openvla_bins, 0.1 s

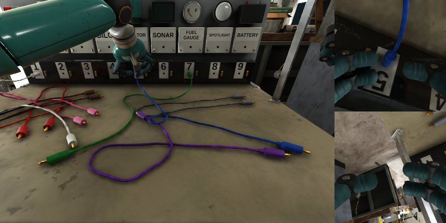R 344 -96 305, 0 33 94, -93 -36 12, 26, tips 0 -22 130, 12 21 131, -12 21 131. L -106 -136 538, 1 33 94, -94 33 -11, 25, tips 0 22 130, 12 -20 131, -12 -21 131. Base. Head 0 29. Camera 193, 0 -88 -48

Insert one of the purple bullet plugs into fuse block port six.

128 128 128 128 128 128 52 128 128 128 128 128 128 128 128 128 133 128 116 128 131 130 52 128 128 128 128 128 128 128 128 128 128 128 128 128 128
